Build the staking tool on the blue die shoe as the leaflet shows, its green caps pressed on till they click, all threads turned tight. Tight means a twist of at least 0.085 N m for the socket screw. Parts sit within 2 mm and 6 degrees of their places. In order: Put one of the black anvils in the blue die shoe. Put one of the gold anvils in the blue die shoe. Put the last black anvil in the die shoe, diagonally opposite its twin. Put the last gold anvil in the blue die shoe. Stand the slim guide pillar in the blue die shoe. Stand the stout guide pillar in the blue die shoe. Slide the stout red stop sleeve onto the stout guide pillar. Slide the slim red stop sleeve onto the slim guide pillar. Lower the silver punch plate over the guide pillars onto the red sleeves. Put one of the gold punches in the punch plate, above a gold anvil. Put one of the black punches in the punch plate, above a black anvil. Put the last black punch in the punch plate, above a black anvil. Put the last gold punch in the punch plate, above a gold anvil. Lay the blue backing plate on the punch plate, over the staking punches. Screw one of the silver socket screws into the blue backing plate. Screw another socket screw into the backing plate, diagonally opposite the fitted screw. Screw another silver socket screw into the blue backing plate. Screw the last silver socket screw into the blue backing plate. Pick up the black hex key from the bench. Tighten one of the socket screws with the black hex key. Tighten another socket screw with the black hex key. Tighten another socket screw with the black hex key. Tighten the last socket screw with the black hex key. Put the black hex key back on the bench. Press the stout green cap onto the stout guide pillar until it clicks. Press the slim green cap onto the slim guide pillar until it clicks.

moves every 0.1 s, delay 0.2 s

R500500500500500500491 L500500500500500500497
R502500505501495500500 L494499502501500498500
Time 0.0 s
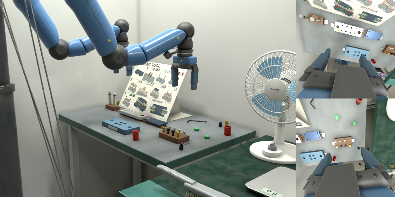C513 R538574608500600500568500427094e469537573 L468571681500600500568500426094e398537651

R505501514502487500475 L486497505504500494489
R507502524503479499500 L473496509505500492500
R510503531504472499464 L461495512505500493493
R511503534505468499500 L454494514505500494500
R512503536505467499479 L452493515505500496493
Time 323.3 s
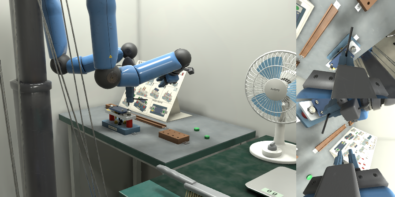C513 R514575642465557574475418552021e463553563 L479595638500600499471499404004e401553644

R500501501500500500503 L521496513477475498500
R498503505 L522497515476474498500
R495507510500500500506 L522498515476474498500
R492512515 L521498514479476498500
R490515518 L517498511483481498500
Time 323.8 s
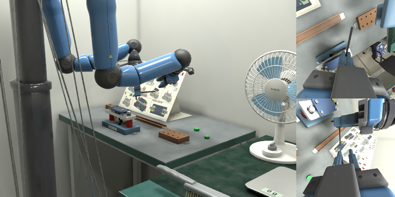C513 R513576642465557574476418552024e463553563 L489591644510593464511463408004e407552648

R492512517 L510498506490489499500
R494508512 L503499502
R497504506
hold
hold
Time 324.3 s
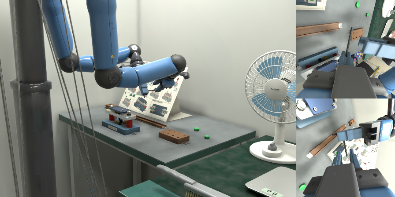C513 R509582651465557574475418552027e464553563 L496590649525580446534440427004e408552651

hold
hold
R497504505499500500500
R495508510499501500500
R494509512499501499500
R495508510498501499500
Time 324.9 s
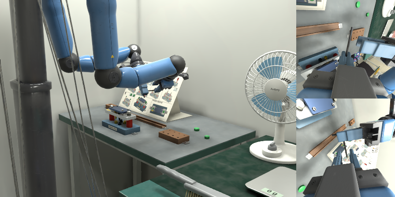C513 R509583652465558574476418552027e464553563 L496590648525580446534441427004e408552651

R497504506
R499501502
hold
R500500500500500500474
hold
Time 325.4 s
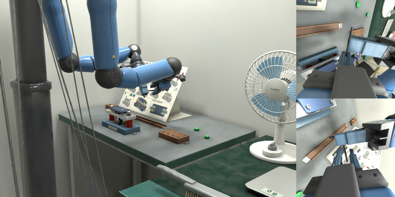C513 R507587657467560573476420554027e464553564 L496590649525581446534441427004e408552651

hold
hold
hold
hold
hold
hold
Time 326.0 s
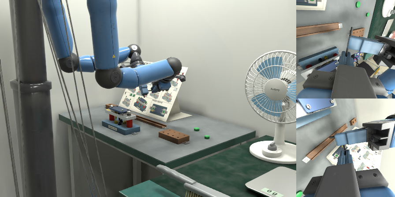C513 R507587657467560573475420554005e464553564 L496590649525581446534441427004e408552651

L500500500500500500516
hold
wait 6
L497492505
L495484510
L494481512
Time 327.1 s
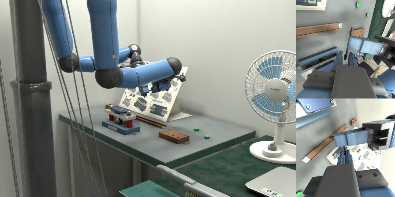C513 R507587657467560573476420554005e464553564 L496590649525581446534441427020e408552651

L494483511
L497490507
hold
hold
hold
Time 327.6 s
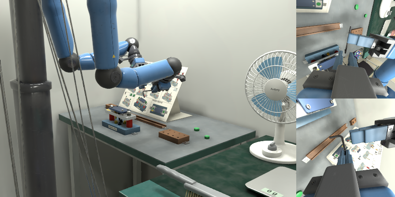C513 R507587657467560573476420554005e464553564 L494582654525581446534441427020e409551652

R510500502496503500500 L499489499
R523502505490508499500 L497478501501500500503
R537503509483512499500 L490474511504497499500
R549504511478516499500 L480475521507495499507
R555504512475518498500 L470483529511493498500
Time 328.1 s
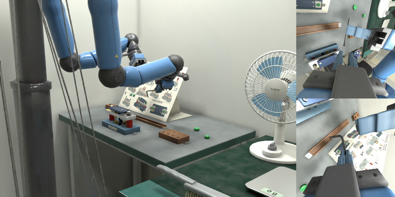C513 R513588658472567569480426564005e467553566 L493576655525581448534442426020e409551653

R556504512473519498500 L464493536514491497511
R556502511473519498500 L461497537514491497500
R555501511473518497500 L461497537515492498504
R550501509476517497500 L464498535514493499500
R544501508479516498500 L468499532513494500500
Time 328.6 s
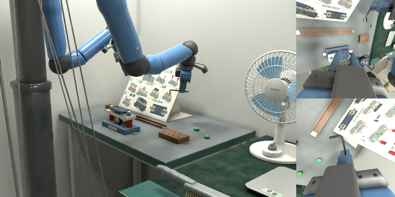C513 R544590664492593535506465594005e488546586 L475569672536589472543457421035e398553648

R537500506482513499500 L467498532513494502504
R529499505485510499500 L463497535513493503500
R518499503490506498500 L459497537513493504500
R507499501 L458497537513494505500
L458497536511494506500
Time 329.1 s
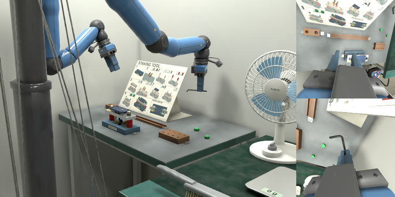C513 R565590668499600502530499595005e508525609 L456567691536593498554478419039e389553641

L458497535509494507500
L464497531508495505500
L473498525507496503500
L483499516505497502500
hold
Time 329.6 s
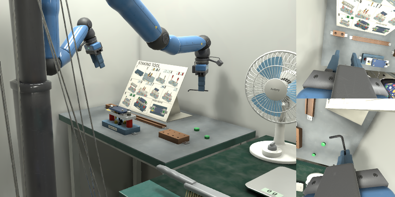C513 R565590668501600500530500595005e510522611 L435565709528594518563496422039e389553638

L498500501
hold
hold
R500501500 L500501500
R500506500e501506500 L500506500e500507499
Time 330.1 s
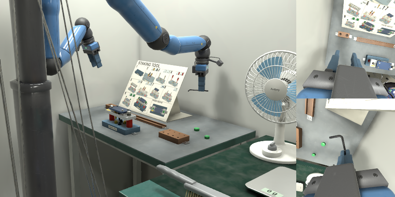C513 R566590668500600500530500595005e510522611 L432565712526594522564500423039e390553638

R500513500e501514500 L500514500e500515500
R500520500e501519500 L500520500e499520499
R500525500e501519501 L500524500e499520497
R500524500e501519501 L500524500e498520497
R500520500e500520500 L500521500501500500500e499520499
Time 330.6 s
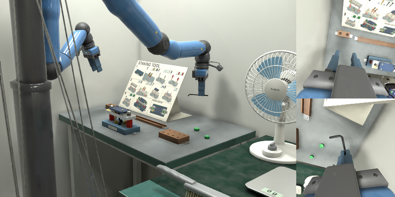C513 R566597668500600500530500595005e510527611 L432573712526594522564500423039e390558637

R500518500e500521500 L500519500e500521500
R499520499e500521500 L500520500e500521500
R499521500e500520500 L500519500e500520501
R500519500e501519500 L500518500e500520501
R500518500e501519500 L500518500e500520501
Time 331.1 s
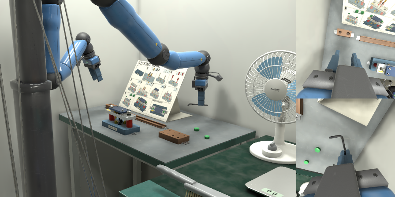C513 R565609668500600500530500595005e510538611 L432585712526594522564500423039e389569636

R500519500e501519500 L500519500e500520500
R500519500e501519500 L500520500e500520500
R500516500e500520500 L499517500e501520502
R500510500e500519499 L499510499e502518504
L500503500
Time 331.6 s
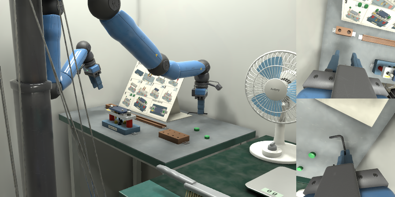C513 R566620668500600500530500595005e510549611 L432596712526594522564500423039e389580636

hold
hold
hold
hold
R500508499
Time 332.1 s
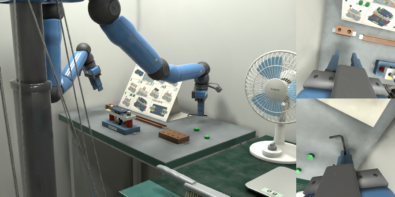C513 R566622668500600500530500595005e510554611 L432597712526594522564500423039e390585638

R500514499500501501500
R500515499
R500513500
R500510500
R500506500
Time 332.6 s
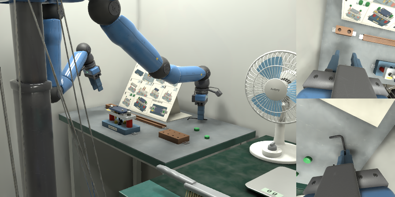C513 R566627668499600500531500595005e511553612 L432597712526594522564500423039e390585637

R500504500
hold
hold
hold
R499500500500500500512
hold
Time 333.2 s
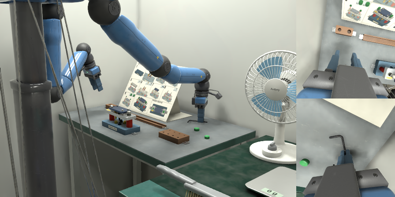C513 R566630668500600500531500595005e512551613 L432597712526594522564500423039e390585637

hold
hold
hold
hold
hold
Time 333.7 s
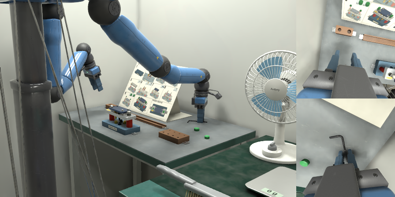C513 R566630668500600500531500595017e512551613 L432597712526594522564500423039e390585637

hold
R500498500 L500498499
R500493500e500493500 L500493499e500493500
R500486499e500485500 L500486500e500485500
R500479500e500480500 L500480500e500480500
R500475499e499481499 L499476500e501480503
R500475500e499481499 L499475500e501480503
R499477500e499481500 L500477500e501480502
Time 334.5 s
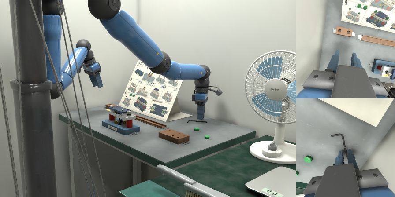C513 R566624668500600500531500595017e512546613 L432591712526594522564500423039e390579638

R499479500e500480500 L500479500e500480501
R500480500e500479500 L500480500e500480500
R500481500e501479501 L500481500e500480500
R500480500e500480500 L500480500e500480500
R500480500e500480500 L500480499e500480500
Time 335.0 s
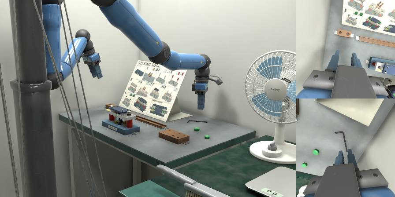C513 R566612668500600500531500595017e511536612 L432579712526594522564500423039e390568639

R500481499e500480500 L500481500e500480499
R500481499e501479500 L500481500e500480499
R500483500e501478501 L500483500e499479498
R500489500e502480502 L500489500e498483496
hold
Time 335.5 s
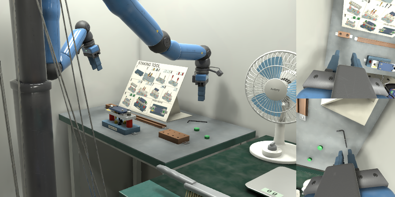C513 R566601668500600500531500595017e511524612 L432568712526594522564500423039e390557638

hold
hold
L500499500
hold
R499500497500501500506
